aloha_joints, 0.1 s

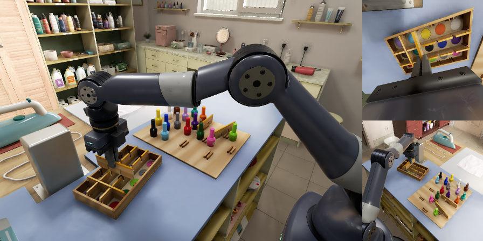R joints -26 59 37 0 84 12, 621 281 93, 0 0 -100, 24 -97 0, 3. Torso joints 530. Base. Camera 205 499 492, 53 -68 -51, -78 -63 2
[-0.462, 1.021, 0.648, 0.001, 1.473, 0.218, 0.03, 0.530, 0.000, 0.000, 0.000]

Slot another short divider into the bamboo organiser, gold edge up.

[-0.462, 1.023, 0.658, 0.001, 1.462, 0.218, 0.03, 0.530, 0.000, 0.000, 0.000]
